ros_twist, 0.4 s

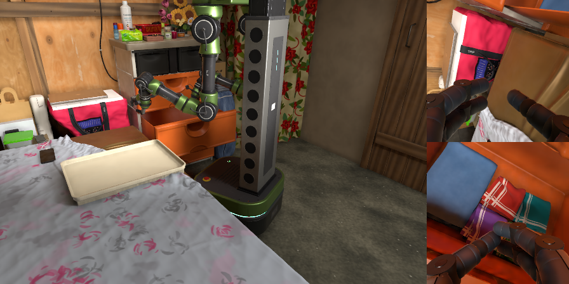R 435 -129 601, 43 -18 -88, 9 -97 24, 0, tips 0 -6 144, 12 4 146, -12 5 146. L 517 288 691, 82 -26 -51, -53 0 -85, 20, tips 0 19 146, 12 -18 146, -12 -18 146. Base. Camera -701 1388 1192, 49 -77 -41, -84 -54 0

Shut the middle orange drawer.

right_twist: {linear: {x: -0.079, y: 0.051, z: 0.019}, angular: {x: -0.37, y: -0.07, z: 0.53}}
right_gripper: {position: 0.000}
right_thumb: {thumb_x: 0.000, thumb_y: 0.012, thumb_z: -0.005}
right_index: {index_x: 0.000, index_y: -0.007, index_z: -0.005}
right_middle: {middle_x: 0.000, middle_y: -0.010, middle_z: -0.005}
left_twist: {linear: {x: 0.000, y: 0.000, z: 0.000}, angular: {x: 0.00, y: 0.00, z: 0.00}}
left_gripper: {position: 0.020}
left_thumb: {thumb_x: 0.000, thumb_y: 0.000, thumb_z: 0.000}
left_index: {index_x: 0.000, index_y: 0.000, index_z: 0.000}
left_middle: {middle_x: 0.000, middle_y: 0.000, middle_z: 0.000}
cmd_vel: {linear: {x: 0.000, y: 0.000}, angular: {z: 0.000}}
